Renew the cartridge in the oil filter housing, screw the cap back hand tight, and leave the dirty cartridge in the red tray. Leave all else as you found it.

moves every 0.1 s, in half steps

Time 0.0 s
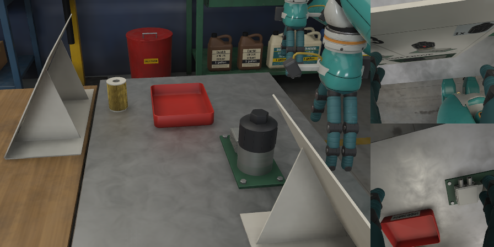C530 R565596499500600500495500400126t500425646i512574647m488574647e587567564 L557590393500600501505499600126t500575645i512426647m488426647e587566335

hold
B500499501
B501496503
B502492505
B502487508
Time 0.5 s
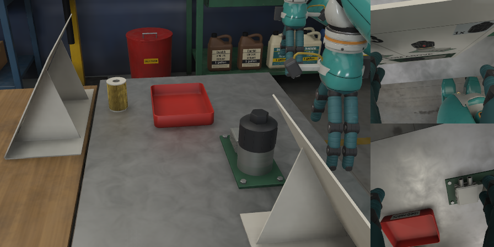C530 R565596499500600501496501400126t500425646i512574647m488574647e586567565 L557590393500600501504499600126t500575645i512426647m488426647e588566336

B503483510
B504480513
B505476515
B506473517
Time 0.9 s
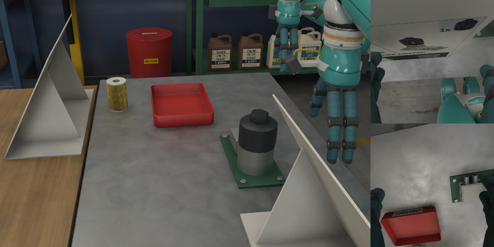C530 R562596504500600501500501400126t500425646i512574647m488574647e581567570 L558590398500600501501499600126t500575645i512426647m488426647e591566342

B506470519
B507468521
B507465522
B508464523
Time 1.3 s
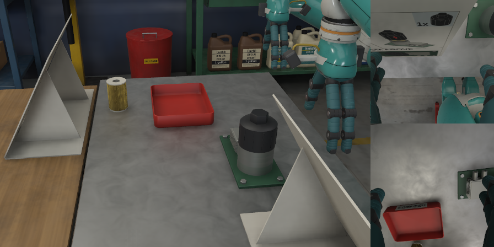C530 R556596512500600501506501400126t500425646i512574647m488574647e571567579 L559590406500600501495499600126t500575645i512426647m488426647e595566352

B508463524
B508462525
B508462525
B508462525
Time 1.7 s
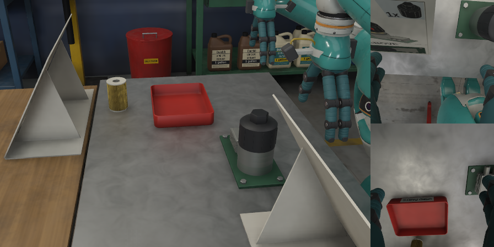C530 R549596520500600501513501401126t500425646i512574647m488574647e559567588 L560590414500600501487499599126t500575645i512426647m488426647e600566363

B508462524
B508463523
B508464522
B507467522
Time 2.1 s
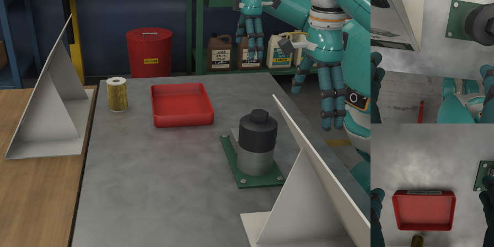C530 R541596528500600501520501402126t500425646i512574647m488574647e547567596 L559590423500600501480499598126t500575645i512426647m488426647e603566375

B506469521
B506471519
B505474516
B505478514
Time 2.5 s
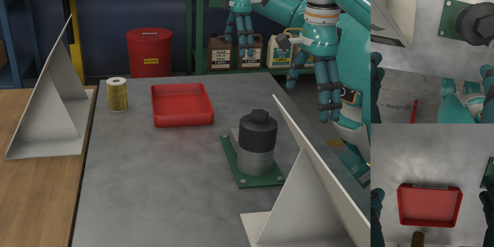C530 R535596534500600500526500403126t500425646i512574647m488574647e536567602 L559590430500600501475499597126t500575645i512426647m488426647e606566384

B504482512
B503485509
B502489507
B501493504
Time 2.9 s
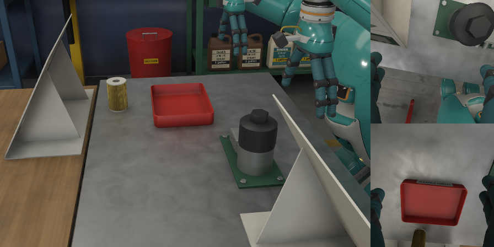C530 R531596537500600500529500404126t500425646i512574647m488574647e531567605 L559590434500600501472499596126t500575645i512426647m488426647e606566389

hold
hold
hold
L489502513500506500500t500492500i500509500m500509500e490494506
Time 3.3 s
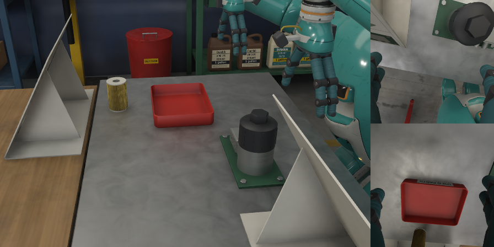C530 R531596537500600501529501404126t500425646i512574647m488574647e530567605 L559590434500600501472499596126t500575645i512426647m488426647e607566390

L474506528500516500500t500488500i500512500m500512500e477484515
L455508546500530500500t500489500i500511500m500511500e458476528
L443512557498546501500t500494500i500499500m500499500e446470539
L439512559498564501500t500494502i500505501m500505501e446468544
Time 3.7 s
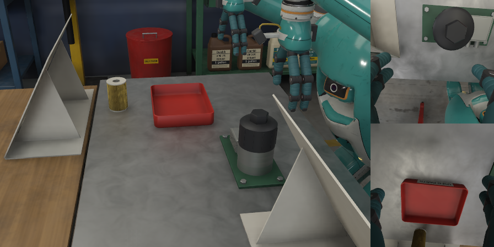C530 R531596537500600501529501404126t500425646i512574647m488574647e530567605 L550592443500600500493500600109t500563646i512437647m488437647e598561395

L442512553500576500500t500503500i500503500m500503500e450476542
L454510537500570500500t500500499i500503499m500503499e463484532
L469508522500556500500t500499498i500502499m500502499e473494522
L485502511501530502500t500493501i500504501m500504501e487500510
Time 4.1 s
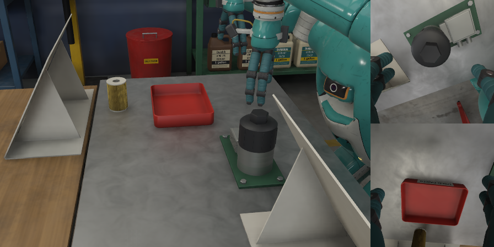C530 R531596537500600501529501404126t500425646i512574647m488574647e530567605 L540594451501600500541500591106t500562646i512440647m488440647e590558403

Lt500479502i500516502m500516502e500500500
Lt500497501i500503501m500503501
Lt500491500i500508500m500508500
L499502498500502500500t500511498i500492498m500492498
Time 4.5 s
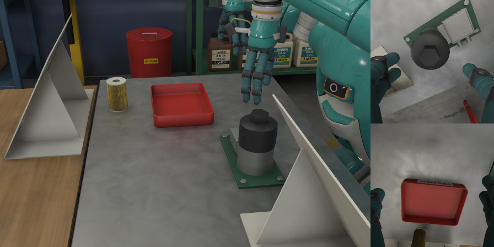C530 R531596537500600500529501404126t500425646i512574647m488574647e530567605 L539594452500600500545500589087t500552647i512448648m488448648e590558403

L501510497500520500500t500508498
L503522496500540500500
L503534494500564500500
L503544494499580498500e503526485
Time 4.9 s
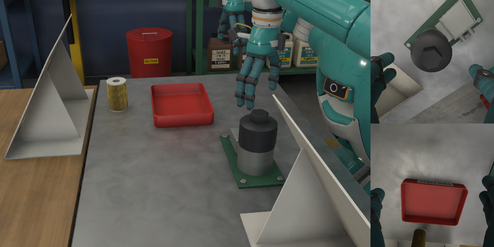C530 R531596537500600500529500404126t500425646i512574647m488574647e530567605 L540598451500600500568500573101t500560645i512442646m488442646e590561401

L503548494499590498500i500499500m500499500e503528485
L503550494499592498500e503530485
L501550497502592499500e499534487
L500548500502592499500e499530489
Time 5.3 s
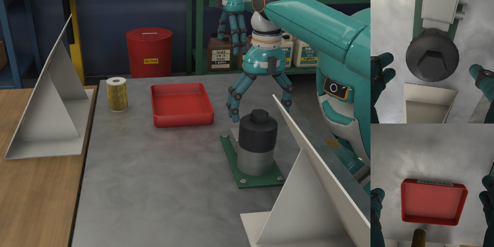C530 R531596537500600500529500404126t500425646i512574647m488574647e530567605 L540609450500600500599500515102t500560645i512441646m488441646e590567398

L500548500500592500500
L500546500500588500500
L500538500500572500500
L500528500500552500500
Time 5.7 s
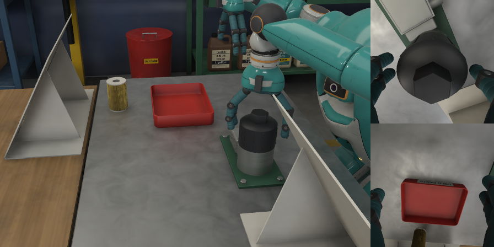C530 R531596537500600500529500404126t500425646i512574647m488574647e530567605 L540618450500600500589500454102t500560645i512441646m488441646e589574396

L500516500500528500500
L500504500500510500500
hold
hold
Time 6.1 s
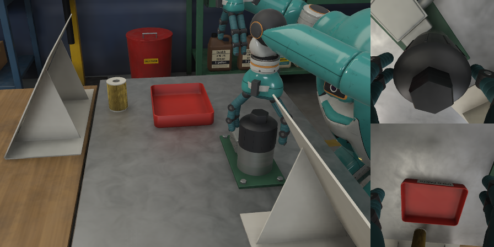C530 R531596537500600500529501404126t500425646i512574647m488574647e530567605 L540620450499600500582501443102t500560645i512441646m488441646e589575396

L500500500t500495500i500505500m500505500
Lt500487500i500513500m500513500
Lt500488500
Li500512500m500512500
Lt500498500i500505500m500505500
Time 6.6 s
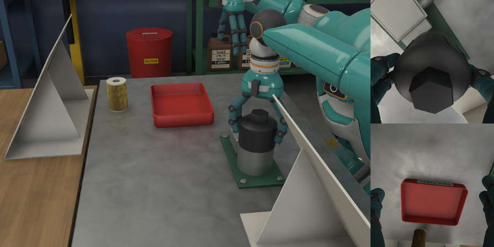C530 R531596537500600501529501404126t500425646i512574647m488574647e530567605 L540620450499600500582501443079t500549645i512453646m488453646e589575396

Lt500507500i500501500m500501500
Lt500494501i500509500m500509500
Lt500479499i500520498m500520498
Lt500467496i500527496m500527496
hold
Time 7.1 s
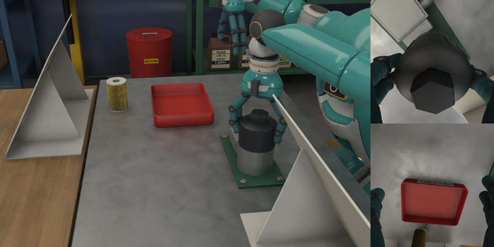C530 R531596537500600500529500404126t500425646i512574647m488574647e530567605 L540620450499600500582501443076t500549646i512456646m488456646e589575396

L502500499500496500500t500466493i500530494m500531494
L502500499500476500500
L502500499500452500500e504490500
L502498499500420500500
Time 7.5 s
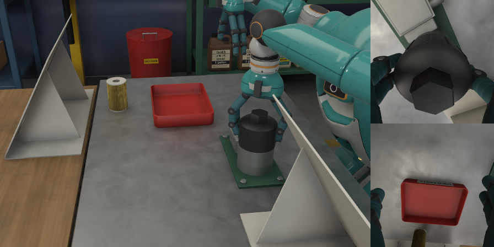C530 R531596537500600501529501404126t500425646i512574647m488574647e530567605 L540620450499600500594501465075t500548645i512456646m488456646e589574396

L500498500500396500500
L500498500500386500500e502484503
L500498500500386500500
L500498500500386500500
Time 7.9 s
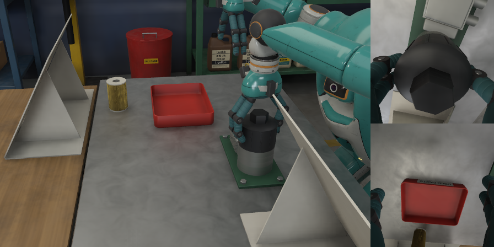C530 R531596537500600500529500404126t500425646i512574647m488574647e530567605 L540620450500600500589500545075t500548645i512456646m488456646e590572397

L500498500500384500500
L500498500500386500500e505484502
L500498500501386502500
L500498500499386503500
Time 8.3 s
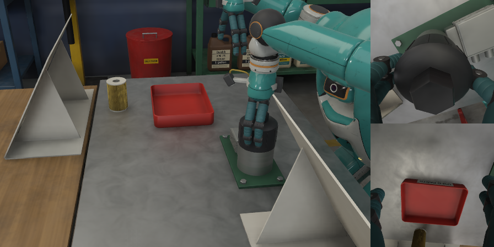C530 R531596537500600501529501404126t500425646i512574647m488574647e530567605 L540620450500600500526500597075t500548645i512456646m488456646e591569397

L500498500498386501500
L500498500500386500500e504486503
L497498499501386502500
L497498499499388503500
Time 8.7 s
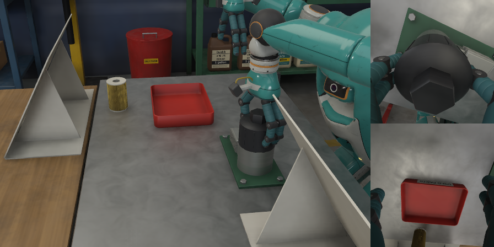C530 R531596537500600500529501404126t500425646i512574647m488574647e530567605 L541620450500600500445500584075t500548645i512456646m488456646e592567397

L497498499498386501500e503482505
L497498499498386501500
L499498498499386503500
L498498497499384503500
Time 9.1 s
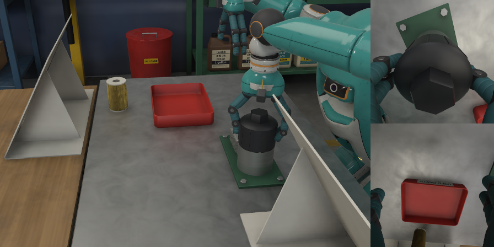C530 R531596537500600500529500404126t500425646i512574647m488574647e530567605 L541620450500600500401500515075t500548645i512456646m488456646e592564398

L498498497501384502500e506484503
L498498497499386503500
L498498497499386503500
L498498497499386503500
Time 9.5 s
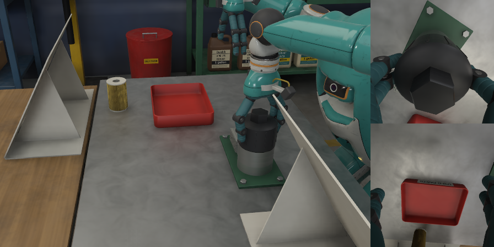C530 R531596537500600500529500404126t500425646i512574647m488574647e530567605 L541620450501600501423501436075t500548645i512456646m488456646e593562398

L498498497499386503500e506484503
L500498496498384501500
L500498496497386502500
L500498496497386502500
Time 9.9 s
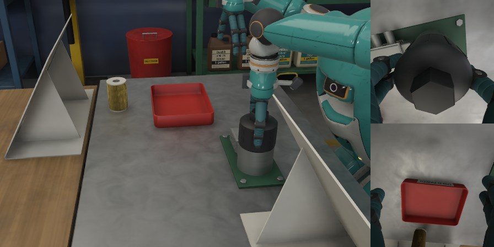C530 R531596537500600500529500404126t500425646i512574647m488574647e530567605 L540620450500600501496501400075t500548645i512456646m488456646e594559399

L500498496497392502500e506482506
L500498496498432501500
hold
L502498495497496499500
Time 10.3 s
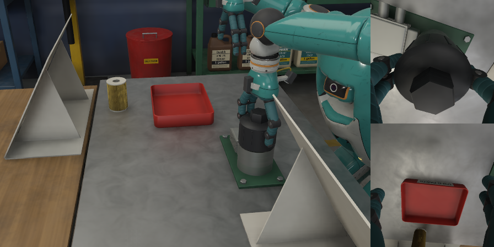C530 R531596537500600500529500404126t500425646i512574647m488574647e530567605 L540620450500600502536502407075t500548645i512456646m488456646e595557400

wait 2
Lt500474497i500523497m500523497
L502498495497502499500t500491500i500508500m500508500
Lt500501500i500499500m500499500
L500498496497506499500t500502500i500498500m500498500
L501498497497524499500t500504500i500498500m500498500
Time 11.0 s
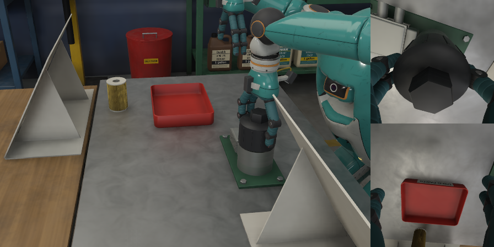C530 R531596537500600500529500404126t500425646i512574647m488574647e530567605 L540619450499600501535501406080t500549645i512453646m488453646e595557400

L501500497497548499500t500505500i500498500m500497500
L502502499499576498500i500495500m500495500
L502502499499598498500t500502500i500495500m500495500
L500500500499610498500i500497500e498508497
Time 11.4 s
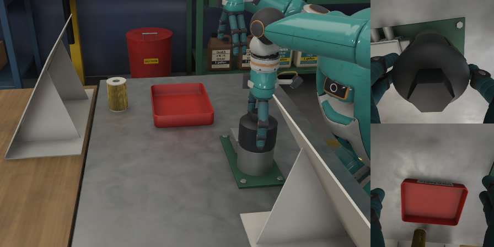C530 R531596537500600500529501404126t500425646i512574647m488574647e530567605 L540619450500600500485500401089t500554645i512448646m488448646e594559399

L498500501499612498500t500499500i500499500m500499500
L498500501499610498500i500501500
L500500500499610498500m500501500
L500500500501612497500e498510497
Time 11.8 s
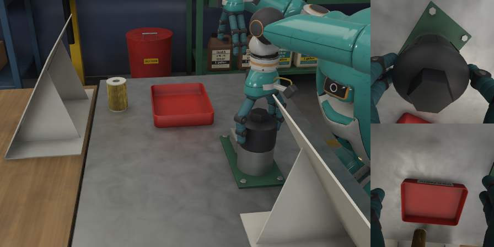C530 R531596537500600500529500404126t500425646i512574647m488574647e530567605 L540619450500600500417500444089t500553645i512448646m488447646e593562398

L501500502502610499500
L500500500500610500500
L500500500499610498500e496510497
L500500500499610498500
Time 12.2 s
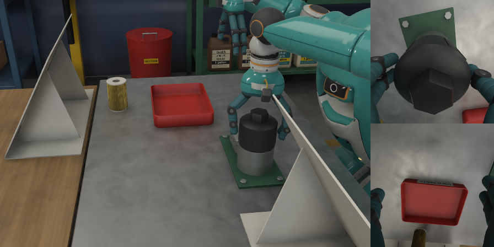C530 R531596537500600500529501404126t500425646i512574647m488574647e530567605 L540619450500600500402500522088t500553645i512448646m488448646e592564398

L500500500500612500500
L500502500500610500500e500510496
L500500500501610497500
L500500500501612497500
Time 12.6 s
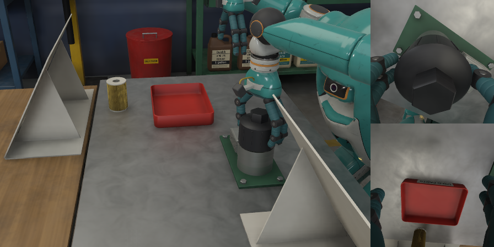C530 R531596537500600500529500404126t500425646i512574647m488574647e530567605 L540619450500600500449500586088t500553645i512448646m488448646e592566397

L500500500500610500500e497508499
L500500500500610500500
L500500500499604498500
L500500500499566498500
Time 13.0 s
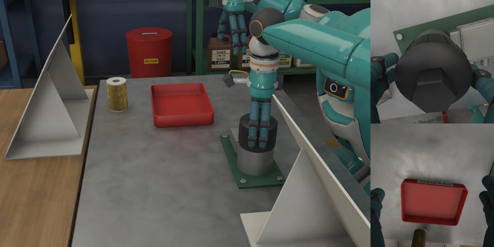C530 R531596537500600500529501404126t500425646i512574647m488574647e530567605 L540619450500600500527500596088t500553645i512448646m488448646e591569397

L500500500500524500500
hold
hold
Lt500496500i500505500m500505500
Lt500489500i500511500m500511500
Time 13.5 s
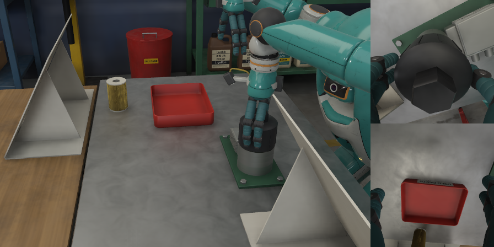C530 R531596537500600500529501404126t500425646i512574647m488574647e530567605 L540619450500600500537500593087t500552645i512449646m488448646e591569397

Lt500492500i500507500m500507500
Lt500481499i500513500m500513500
Lt500469495i500521498m500521498
Lt500466494i500523497m500524497
L499500498500496500500t500463492i500527496m500527496
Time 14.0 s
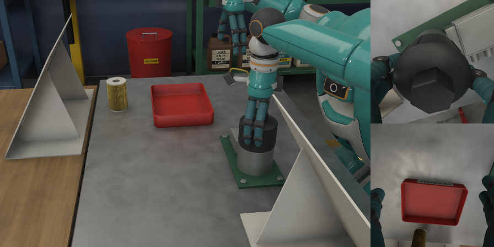C530 R531596537500600500529500404126t500425646i512574647m488574647e530567605 L540619450500600500537500593076t500547645i512455646m488455646e591569397

L499500498500478500500m500528496
L499500498500452500500i500527496
L501500497501422502500e505488502
L501498497501400502500
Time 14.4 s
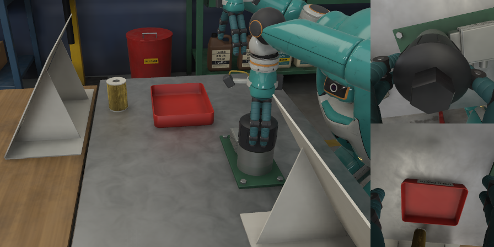C530 R531596537500600500529500404126t500425646i512574647m488574647e530567605 L540619450500600500505500600075t500547645i512455646m488455646e591568397

L501498497500390500500
L501498497500388500500e505486502
L501498497499388503500
L501498497499388503500
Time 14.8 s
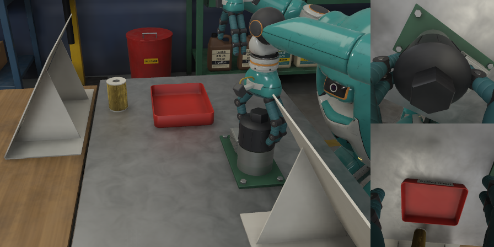C530 R531596537500600500529500404126t500425646i512574647m488574647e530567605 L540619450500600500431500573075t500547645i512455646m488455646e592566398

L502498499501388502500e509486500
L502498499501388502500
L503498498501388502500
L502498499499388503500
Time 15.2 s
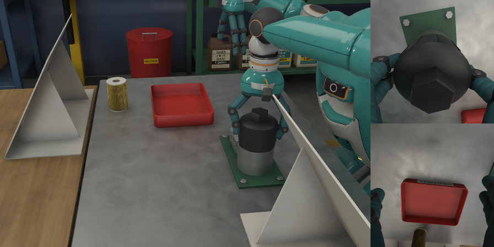C530 R531596537500600500529500404126t500425646i512574647m488574647e530567605 L540619450501600500400501500075t500547645i512455646m488455646e592563398

L502498499499388503500e508484502
L502498499499386503500
L502498499499386503500
L502498499499388503500e508484502
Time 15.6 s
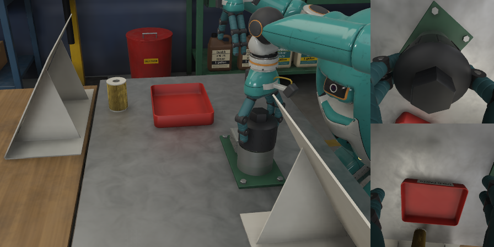C530 R531596537500600501529501404126t500425646i512574647m488574647e530567605 L540619450501600500432501427075t500547645i512455646m488455646e593561399

L502498499497388504500
L502498499497388504500
L502498499497388504500
L502498499497396502500e504482507
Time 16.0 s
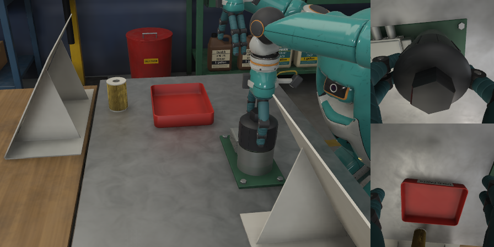C530 R531596537500600500529500404126t500425646i512574647m488574647e530567605 L540619450500600501508501400075t500547645i512455646m488455646e594558399

L502498499497434499500
hold
hold
L500498500496500500500
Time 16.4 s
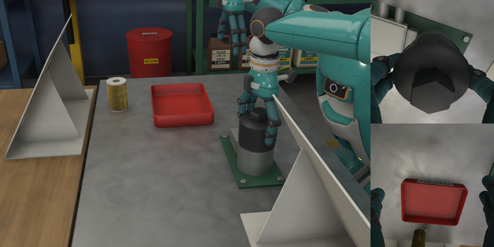C530 R531596537500600501529501404126t500425646i512574647m488574647e530567605 L540619450500600502536501407075t500547645i512455646m488454646e595557400

hold
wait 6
Lt500481498i500514499m500514499
L500496500497502499500t500501500i500500501m500500501
Lt500502500i500499500m500499500
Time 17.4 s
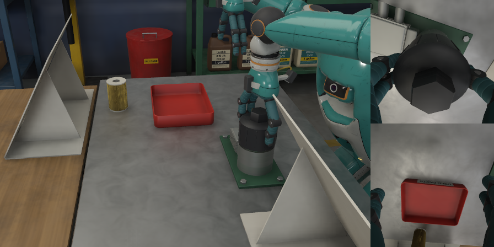C530 R531596537500600500529501404126t500425646i512574647m488574647e530567605 L540619450500600501536501407077t500547645i512454647m488454647e595557400

L500498500497504499500t500503500i500498500m500498500
L500500500497522499500t500503500i500497500m500497500
L500500500499546498500t500505500i500495500m500495500
L502500499499576498500t500503500m500496500
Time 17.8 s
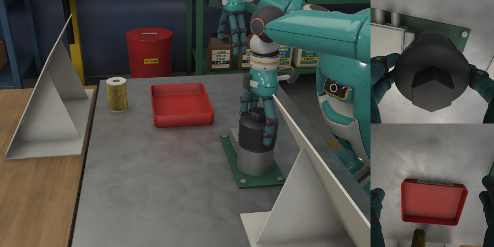C530 R531596537500600500529501404126t500425646i512574647m488574647e530567605 L540619450500600500520500402084t500552645i512451647m488450647e594557400

L502500499499598498500
L500500500499608498500i500499500e498508497
L500502500501610497500
L500500500501612497500
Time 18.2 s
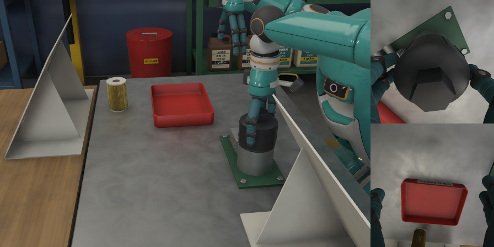C530 R531596537500600500529500404126t500425646i512574647m488574647e530567605 L541619450500600500447500415088t500553645i512448647m488448647e594560399

L500500500500612500500
L498500501500610500500e498508497
L500500500499610498500
L500500500499612498500
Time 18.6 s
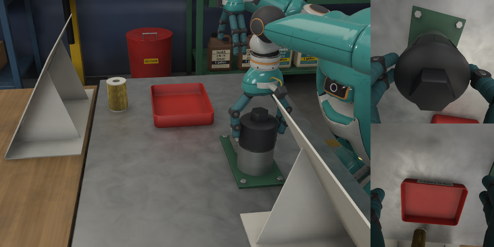C530 R531596537500600500529500404126t500425646i512574647m488574647e530567605 L540618450500600500402500481088t500553645i512448647m488448647e593562398

L500502500501612497500e498512497
L500500500502610499500
L500500500500610500500
L500500500500612500500e496510497
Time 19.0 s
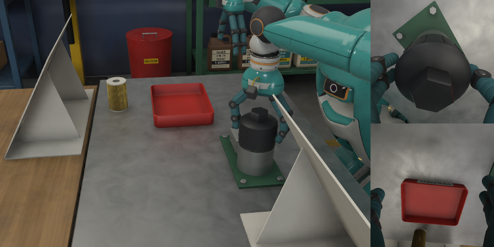C530 R531596537500600500529501404126t500425646i512574647m488574647e530567605 L540619450500600500419500559088t500553645i512448647m488448647e592565397

L501500502499612498500
L500500500499610498500
L500502500499610498500e497508499
L500500500502610499500
